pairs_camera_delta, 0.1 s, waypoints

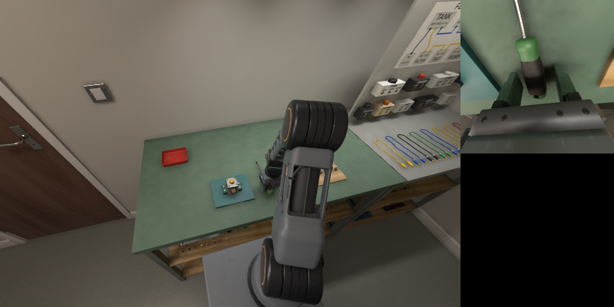R 179 148 806, 0 68 73, 97 -18 17, 57. Base. Head -15 47. Camera 715, 0 -68 -73

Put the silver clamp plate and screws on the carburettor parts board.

position x=+0 y=-21 z=-24 rotation rx=+0.9 ry=+0.0 rz=+0.0 | base forward=+0 left=+0 turn_left=+0.0 | head pan=+0.5 tilt=-0.2
